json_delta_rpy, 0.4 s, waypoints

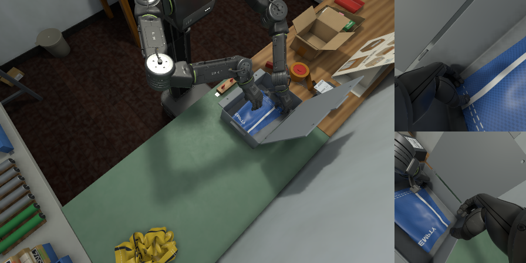R 570 -90 213, 0 0 -100, 99 17 0, 34, tips 13 16 104, 17 62 105, 3 63 105, -11 63 102, -23 65 92. L 671 104 21, 0 0 -100, -100 2 0, 27, tips 13 -19 104, 17 -59 105, 4 -59 105, -11 -60 102, -23 -61 91. Base. Camera 716 -549 951, -26 23 -94, 68 73 -1

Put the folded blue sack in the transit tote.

{"right": {"position": {"x": -0.3, "y": -0.3, "z": 0.1}, "thumb": {"thumb_x": -0.2, "thumb_y": -0.5, "thumb_z": -0.1}, "index": {"index_x": -0.1, "index_y": -0.7, "index_z": 0.1}, "middle": {"middle_x": 0.0, "middle_y": -0.5, "middle_z": 0.1}, "ring": {"ring_x": 0.0, "ring_y": -0.8, "ring_z": 0.0}, "little": {"little_x": 0.0, "little_y": 0.1, "little_z": 0.0}}, "left": {"position": {"x": 0.0, "y": 0.6, "z": -6.0}, "rotation": {"roll": 0.1, "pitch": -0.2, "yaw": 0.1}, "grip": 0.33, "thumb": {"thumb_x": 0.0, "thumb_y": -2.2, "thumb_z": -0.1}, "index": {"index_x": 0.0, "index_y": 1.4, "index_z": 0.0}, "middle": {"middle_x": 0.1, "middle_y": 0.4, "middle_z": 0.0}, "ring": {"ring_x": 0.0, "ring_y": 3.5, "ring_z": 0.0}, "little": {"little_x": 0.0, "little_y": 3.5, "little_z": 0.0}}, "base": {"forward": -0.1, "left": 0.1, "turn_left": 0.0}}
